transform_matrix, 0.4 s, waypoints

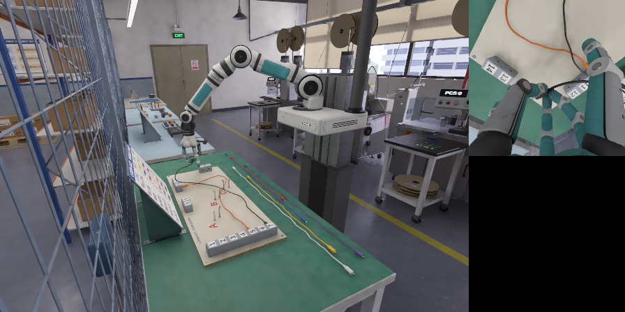R 606 -292 938, 0 0 -100, 98 -18 0, 7, tips 0 -11 145, 89 -29 145, 6 9 145, -7 10 145, -89 -29 145. Base. Camera 883 987 1443, -36 -86 -36, -92 40 -4
matrix: 0.179 0.984 -0.004 0.606 0.984 -0.179 0.001 -0.292 0.000 -0.004 -1.000 0.938; gripper: 0.007; thumb: 0.000 -0.011 0.145; index: 0.089 -0.029 0.145; middle: 0.006 0.009 0.145; ring: -0.007 0.010 0.145; little: -0.089 -0.029 0.145
base: 0.000 0.000 0.000

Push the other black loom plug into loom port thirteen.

matrix: -0.103 0.995 0.003 0.539 0.995 0.103 0.003 -0.317 0.002 0.003 -1.000 0.888; gripper: 0.000; thumb: 0.000 0.007 0.132; middle: -0.003 -0.004 0.135; ring: 0.003 -0.004 0.135
base: 0.000 0.000 0.001
